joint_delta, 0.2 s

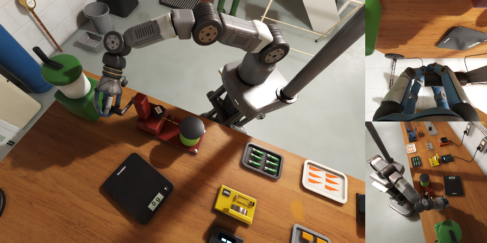R joints 13 62 46 54 57 -130, 655 9 173, 52 57 -64, -20 81 55, 0, tips 0 -5 124, 11 0 124, 0 6 124, -8 0 125. Torso joints 302. Camera 538 362 721, -20 -38 -90, -93 37 5

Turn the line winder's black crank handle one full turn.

R517440545489525507500t500507496i488500494m500490494r512500494
